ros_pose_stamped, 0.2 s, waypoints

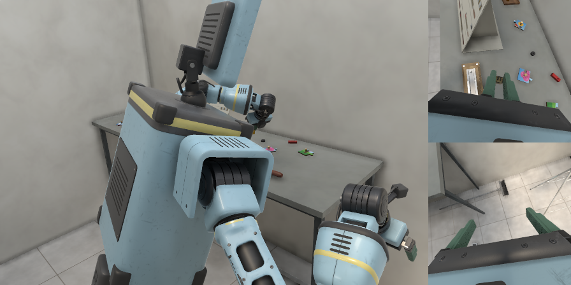R 399 -390 172, 58 16 -80, 27 -96 0, 110. L 559 499 172, 3 68 -73, 100 -3 1, 16. Base. Camera -200 -825 701, 36 86 -36, 91 -41 -6
right_pose: {position: {x: 0.3989, y: -0.3900, z: 0.1718}, orientation: {x: -0.939, y: -0.127, z: -0.317, w: 0.043}}
right_gripper: {position: 0.1100}
left_pose: {position: {x: 0.5593, y: 0.4994, z: 0.1723}, orientation: {x: -0.667, y: -0.649, z: -0.266, w: 0.252}}
left_gripper: {position: 0.0161}
base: {forward: 0.0000, left: 0.0000, turn_left: 0.000}

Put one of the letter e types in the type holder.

right_pose: {position: {x: 0.3990, y: -0.3900, z: 0.1719}, orientation: {x: -0.939, y: -0.127, z: -0.317, w: 0.044}}
left_pose: {position: {x: 0.5413, y: 0.4620, z: 0.1414}, orientation: {x: -0.616, y: -0.697, z: -0.247, w: 0.271}}
left_gripper: {position: 0.0081}
base: {forward: 0.0001, left: 0.0001, turn_left: 0.000}
